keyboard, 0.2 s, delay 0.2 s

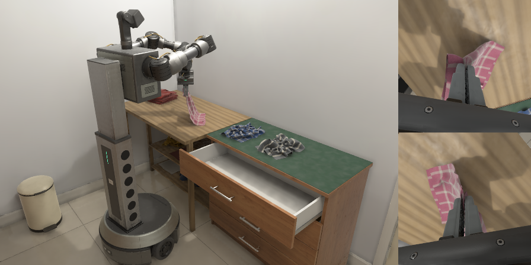R -103 658 2105, 0 100 0, -100 0 -3, 4. L -106 657 2297, 0 100 0, 100 0 3, 2. Base. Camera 1670, -1 41 91, 100 2 0

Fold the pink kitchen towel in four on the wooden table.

R> d7 r26 s11 q6 x2 L> a14 r26 s15 q6
